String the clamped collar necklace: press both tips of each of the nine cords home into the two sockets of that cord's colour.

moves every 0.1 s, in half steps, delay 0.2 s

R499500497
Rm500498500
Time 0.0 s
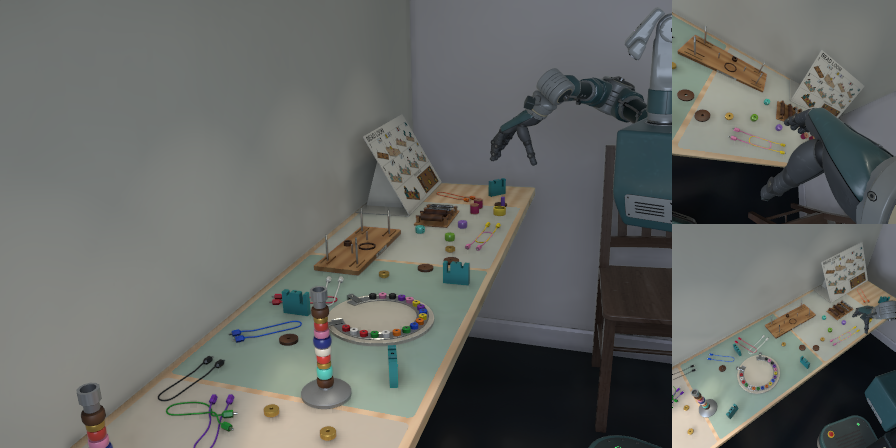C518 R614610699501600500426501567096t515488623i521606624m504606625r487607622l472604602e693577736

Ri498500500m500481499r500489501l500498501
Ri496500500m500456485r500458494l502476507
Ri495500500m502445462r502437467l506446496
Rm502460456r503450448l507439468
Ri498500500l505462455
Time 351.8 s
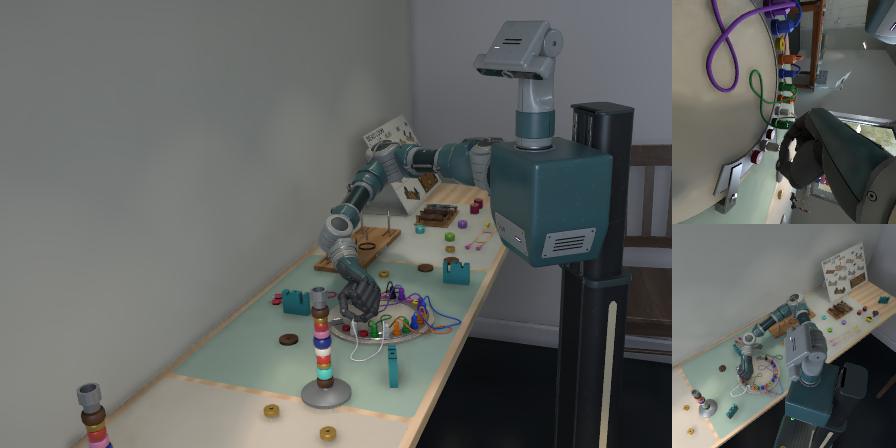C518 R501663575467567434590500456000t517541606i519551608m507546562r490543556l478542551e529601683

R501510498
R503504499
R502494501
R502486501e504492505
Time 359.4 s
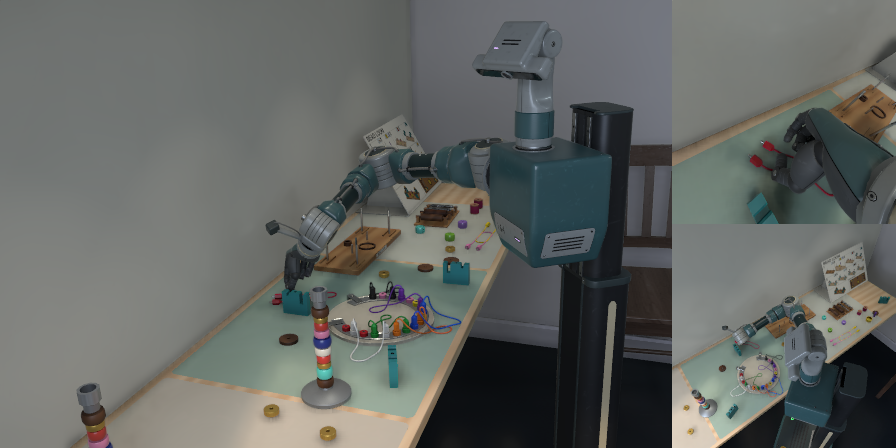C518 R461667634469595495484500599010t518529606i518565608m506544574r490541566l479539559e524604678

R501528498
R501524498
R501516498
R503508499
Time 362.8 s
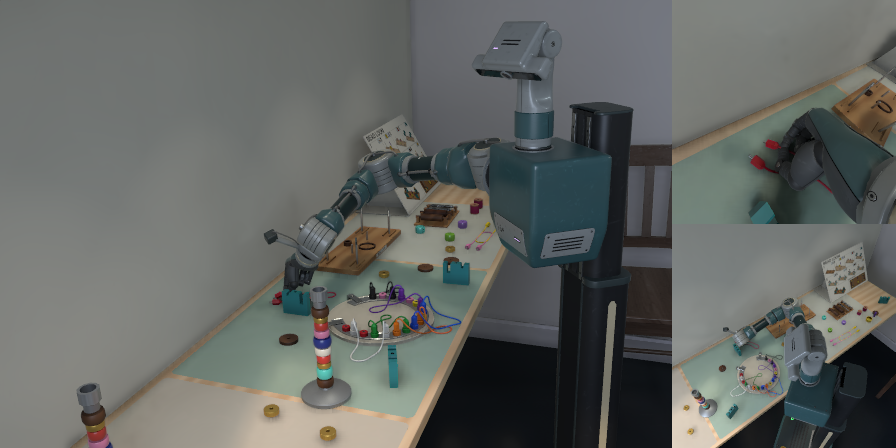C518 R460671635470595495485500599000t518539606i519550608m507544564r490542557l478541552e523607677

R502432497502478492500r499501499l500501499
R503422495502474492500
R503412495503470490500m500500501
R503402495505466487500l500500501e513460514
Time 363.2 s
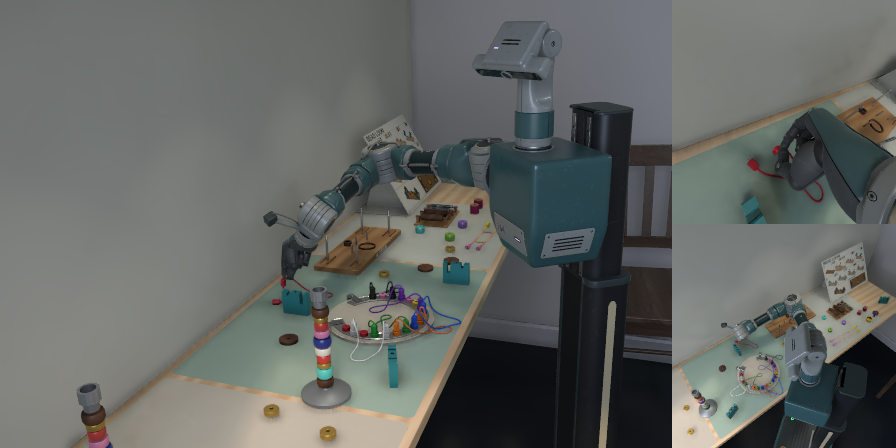C518 R461659634475597493473501596000t518539606i519550608m507545561r490543555l478542550e525601680

R501394494508462486500e511456513
R502390492511456485500e511456509
R505390491512452484500
R505390491513450485500
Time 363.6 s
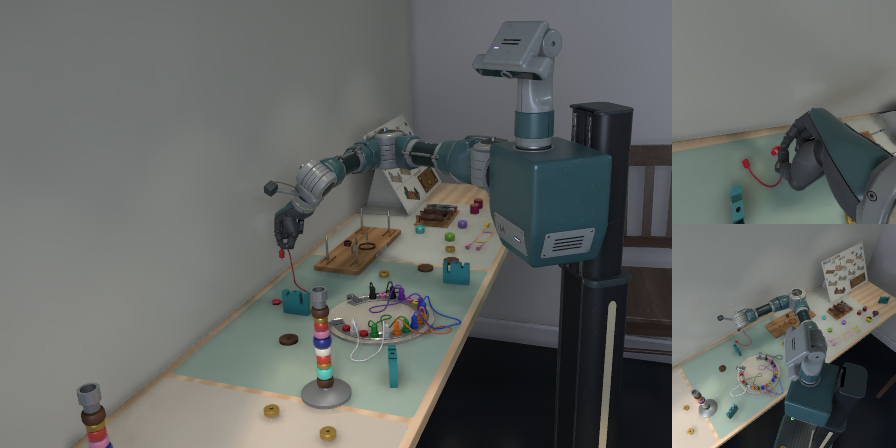C518 R461639633486599491450500586000t518539606i519550608m507545562r489543555l477542551e528593683

R503392490515448486500
R502394488516448488500
R505400487518448489500
R506408485517448491500e500466496
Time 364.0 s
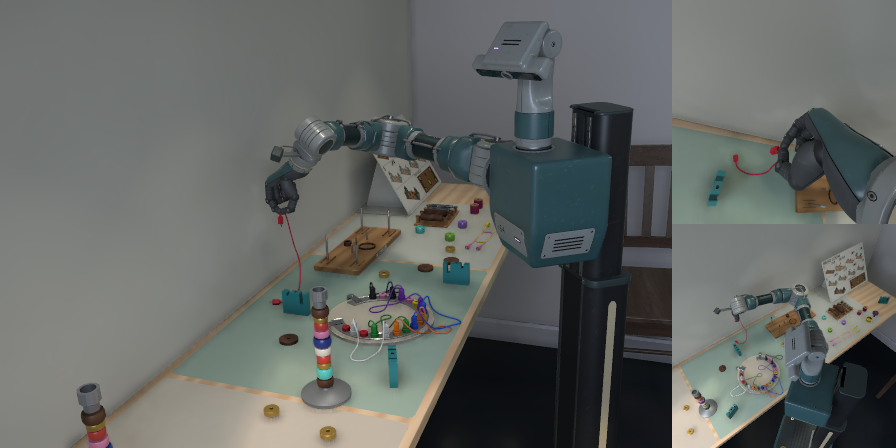C518 R462617632499600498422500563000t518539607i519550608m507545562r489543555l477542551e529586684

R505418482517448494500e499464493
R507426479517448494500
R508438477518448496500
R508446474517448498500
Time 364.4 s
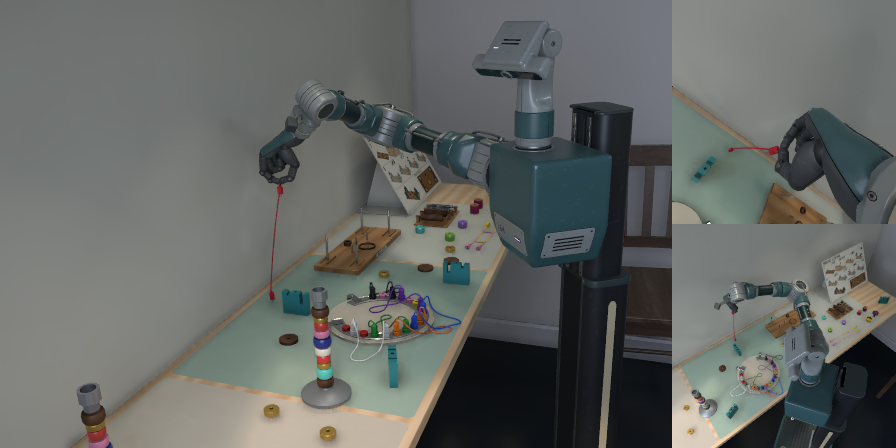C518 R462598629504599511405500531000t518539607i519550608m507545562r489543555l477542551e528578682

R510454471516448500500
R511462469515446502500
R512472467514446503500
R511480465514448503500
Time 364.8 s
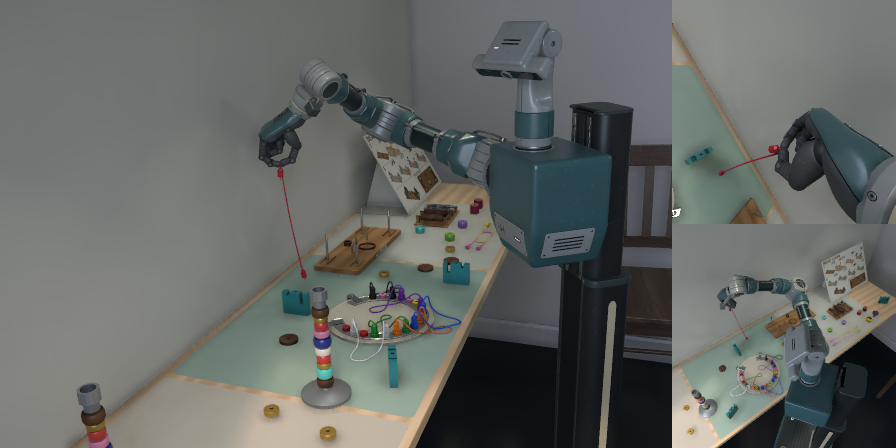C518 R463587624497597524401500488000t518539607i519550608m507545562r489543555l477542551e527574680

R512484463513448505500
R512488463510446506500
R512488463509446508500e508502507
R512488463511446509500t502515491i504486489e508500507
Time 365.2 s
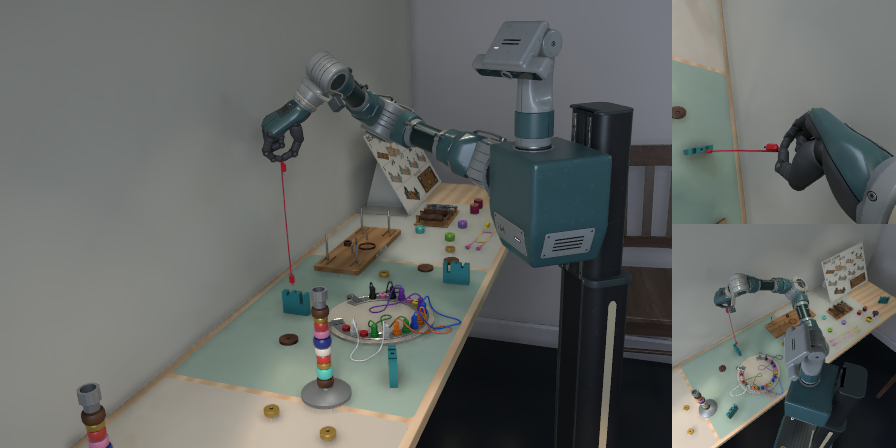C518 R465584618486594530410500456000t518539607i519550608m507545562r489543555l477542551e527574680

R512490463511448509500t502517489i504483487
R513492464508448509500t503519487i505481485
R513494464507446511500t503521485i505480483
R513494464507446511500t503519487i505481485
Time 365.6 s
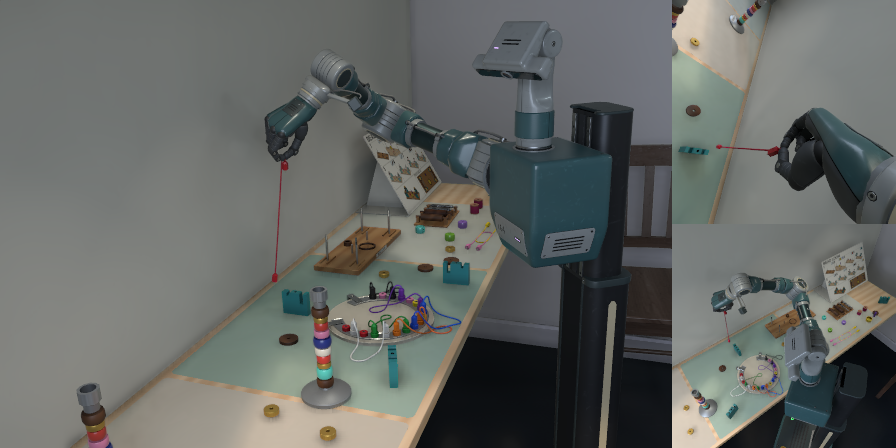C518 R466582610469591528433500426000t518539606i519550608m507545562r489543555l477542551e528574680

R513496461505448512500t503522484i505480482
R513498461505448512500t504524482i506478480
R513502464504446514500t504525481i506477478
R513502464502446513500e503514506
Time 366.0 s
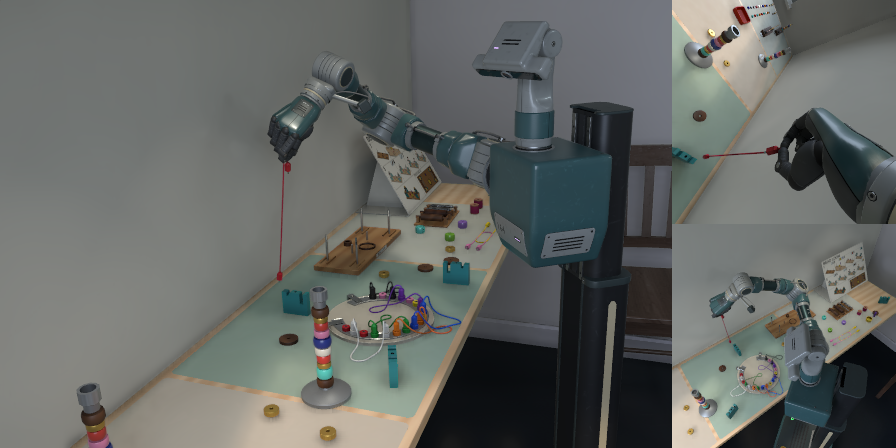C518 R468581603453587516466499406000t518539606i519550608m507545562r489543555l477542551e528576681

R512504466502446513500
R511504465501446514500
R512506463499446513500
R512508463498448512500
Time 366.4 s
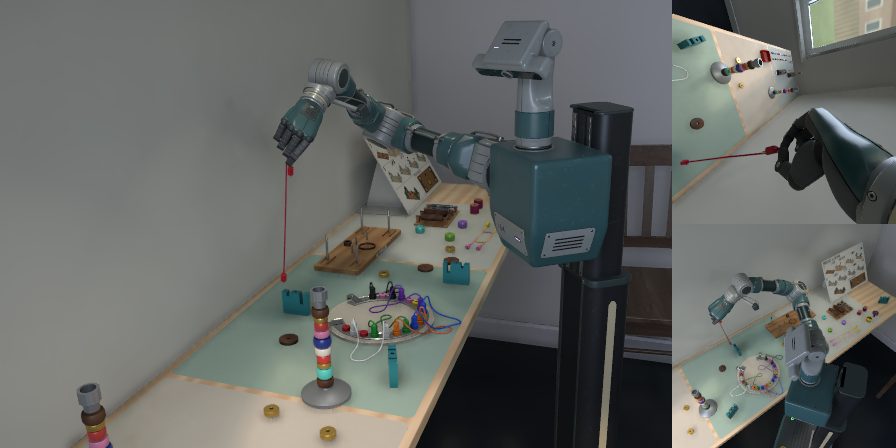C518 R470581595443582497504500400000t518539606i519550608m507545562r489543555l477542551e528579682

R513508464495448513500
R512506466495448513500
R512506467496448511500e483518486
R512506467496452511500
